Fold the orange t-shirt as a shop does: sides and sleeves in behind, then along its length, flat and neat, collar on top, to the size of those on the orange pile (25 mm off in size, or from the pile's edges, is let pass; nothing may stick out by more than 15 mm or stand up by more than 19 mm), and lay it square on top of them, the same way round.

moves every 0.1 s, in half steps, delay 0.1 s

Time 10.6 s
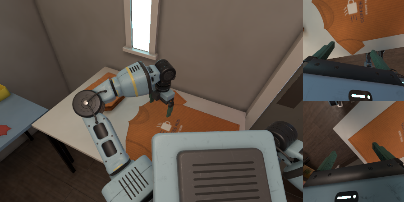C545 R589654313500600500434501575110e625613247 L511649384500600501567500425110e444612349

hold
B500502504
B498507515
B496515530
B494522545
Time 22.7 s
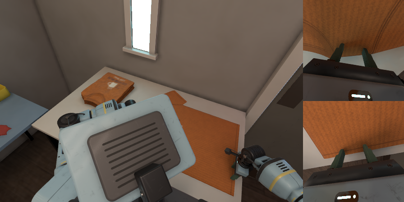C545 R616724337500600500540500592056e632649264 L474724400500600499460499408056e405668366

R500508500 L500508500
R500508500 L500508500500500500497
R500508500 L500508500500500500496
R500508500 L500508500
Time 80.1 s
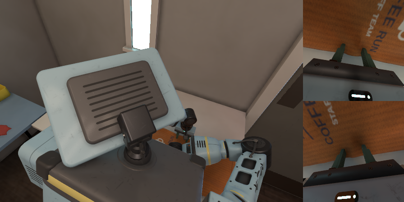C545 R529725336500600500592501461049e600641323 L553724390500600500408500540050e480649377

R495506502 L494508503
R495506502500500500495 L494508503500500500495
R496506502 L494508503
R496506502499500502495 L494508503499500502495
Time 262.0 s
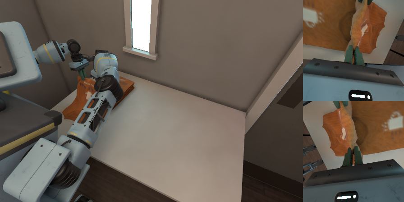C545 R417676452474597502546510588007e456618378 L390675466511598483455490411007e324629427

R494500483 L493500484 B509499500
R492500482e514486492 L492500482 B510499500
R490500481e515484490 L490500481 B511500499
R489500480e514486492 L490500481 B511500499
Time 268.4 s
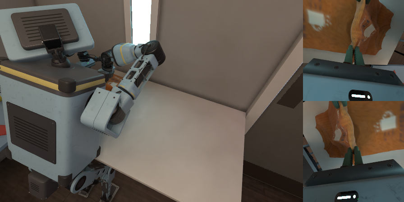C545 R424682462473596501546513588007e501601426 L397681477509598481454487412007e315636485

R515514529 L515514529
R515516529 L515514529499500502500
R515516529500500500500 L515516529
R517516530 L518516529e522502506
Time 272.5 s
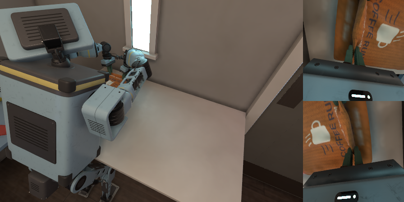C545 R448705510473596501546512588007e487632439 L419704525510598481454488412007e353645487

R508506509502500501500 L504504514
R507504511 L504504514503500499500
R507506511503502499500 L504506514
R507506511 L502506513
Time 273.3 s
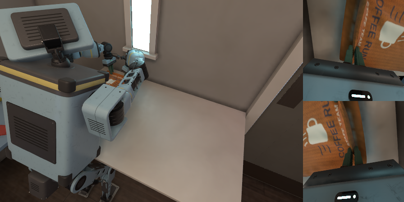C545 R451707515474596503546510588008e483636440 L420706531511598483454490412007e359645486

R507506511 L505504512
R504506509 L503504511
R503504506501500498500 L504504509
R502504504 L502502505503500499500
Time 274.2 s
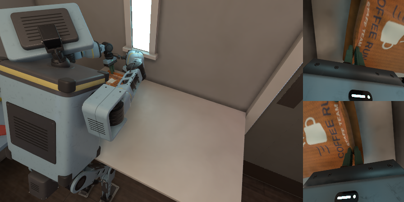C545 R452708517474597504546509588008e479638441 L422707533512598485454492412008e362645486

R502498508505500496514 L503496506503502499514
R506498510507500495500 L506496510505500498500
R505494512507500495510 L506494510506500497510
R505492512506500497500 L506492510507500495500e487490506
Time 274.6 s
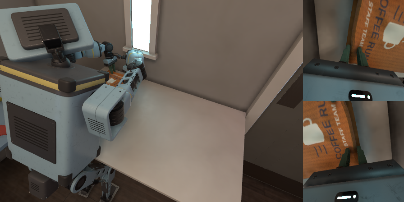C545 R453708519477597507547504588029e480637441 L422706535512598487454494412028e363645486

R502490513509500496508 L506490513510500494508
R505486512509500496500 L505488512509500496500
R506478510507500495510 L506478510507500495510
R502470504 L504470505
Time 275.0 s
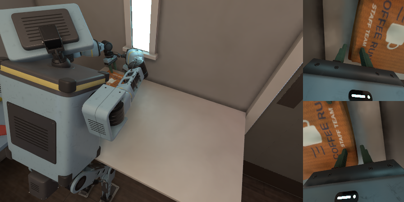C545 R454705521480597513546498589047e482635441 L423704537516599494453502412047e360643487

R500462500503500499504 L500464500501500498504
R498466496 L496466495500500500500
R495472493499500502507 L491472495499500502507
R493472489 L489470491
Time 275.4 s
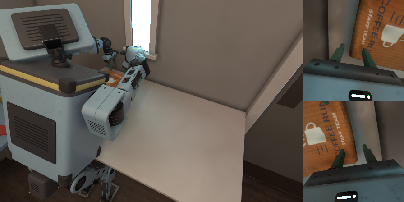C545 R454698521481597515547496588060e484630440 L423696537517598495453503412060e357640488

R494466487497500501509e510468494 L488466489497500501510
R492460482497500501500 L484458488497500501500
R489456480497500501510 L481452485497500501510
R486450476496500502500 L475450479496500502500
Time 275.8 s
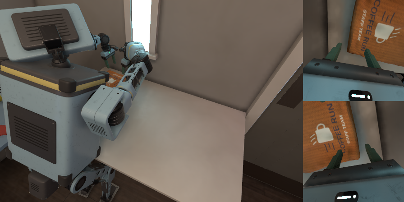C545 R452690518480597513547497588077e487623439 L420688535516598493453502412078e353637489

R485448471498500503505 L472450477496500502504e461472503
R483448470502500505500 L470448476498500499500
R481448469502500508504 L467450472498500499505
R478450467502498508500 L466452471497500498500
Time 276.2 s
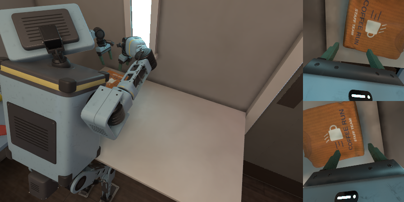C545 R449679512477596513547499588089e492615435 L414677529516598492454500411090e344631489

R477452464504498509505 L464452470497500498504
R476452461504500509500 L462454469
R476452461504500509504 L460456466499500497504
R473454459504498509500 L458456465498500496500
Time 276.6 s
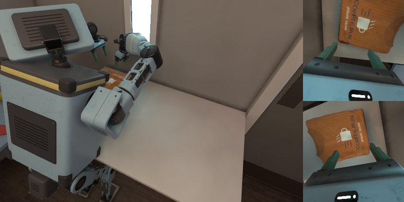C545 R443668504471594516547499588098e499608430 L406667522517598491454500411098e333628489

R472456456502500508504e519466474 L456458464497500498505e449482489
R472458456502500508500 L457462462e446484486
R472462456505498507504 L455464461498500499503e451484486
R472466456505498507500 L456468464497500498500
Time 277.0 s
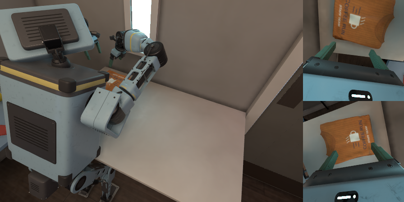C545 R437659494465592519546500589106e504601424 L397658514519598490454500411106e321625486

R474470460503500506500 L460472466
R479476465502500505500 L467480470498500499500
R481480469502498505504 L471482474499500497504
R484484475502500505500 L475486479
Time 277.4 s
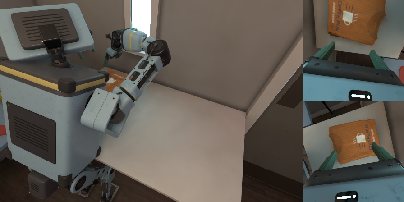C545 R432652486461589521546499589110e507596419 L389652507521597489454500411110e312623483

R486488480 L479490484
R493494489 L487496490
hold
hold
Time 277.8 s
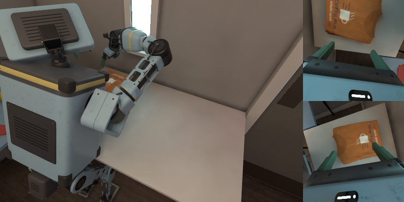C545 R430650482459589522546500589110e508595417 L385650504521597489454500411110e307623481

L502500501
hold
hold
R501510498
R505520496498500496494
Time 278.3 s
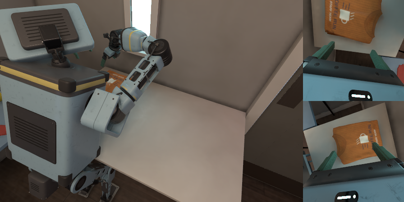C545 R430650482459589522546500589110e508595417 L385650504521597489454500411110e307623481

R508528493497500494500
R508534491496498491495
R509542489494498490500
R510548490493500489494e492500507
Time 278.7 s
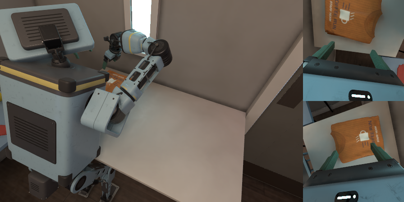C545 R431656481463591520546500589100e508596418 L385650504521597489454500411110e307623481

R511554488494500487500
R511556488495500485494
R510558487492500486500
R510560487492500486494
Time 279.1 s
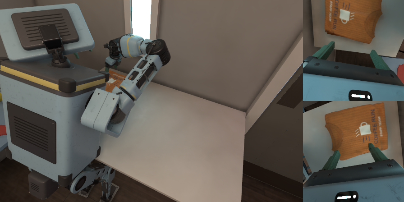C545 R434667478471595515545499589088e506596420 L385650504521597489454500411110e307623481

R509560489493500484500
R506560490493500484500
R505560491492500486500
R503560490494500487500e474512522
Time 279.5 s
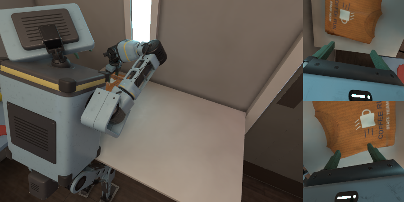C545 R435680476482598509545500589082e502599425 L385650504521597489454500411110e307623481

R502560492495500488500e472510521
R502558492494500490500
R502554492494500490500
R501550494494500490500
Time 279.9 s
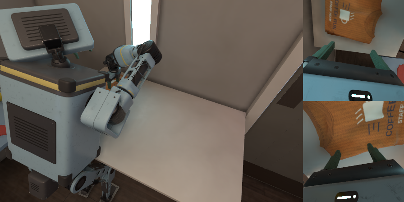C545 R436694474491599505545500589082e496603430 L385650504521597489454500411110e307623481

R500544496496500491500
R502536497497502494500
R500530496498500495500
R501522498498500495500
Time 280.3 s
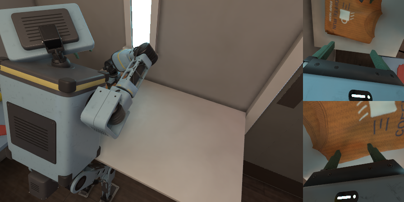C545 R436703472497600501545500589082e492608434 L385651504521597489454500411110e307623481

R501512498
hold
hold
R500500500
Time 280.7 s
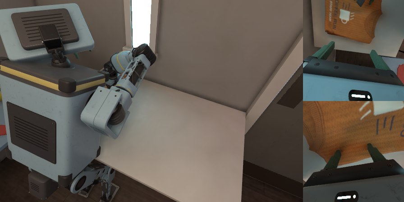C545 R437706472500600500545500589082e490609435 L385650504521597489454500411110e307623481

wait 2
R500502500
R500504500
hold
R500502500
R500502500
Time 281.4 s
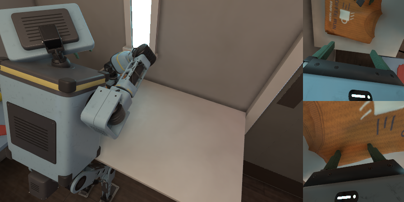C545 R437707472500600500545500589082e490609435 L385650504521597489454500411110e307623481

hold
R500502500
R500504500500500500497
R500504500500500500496
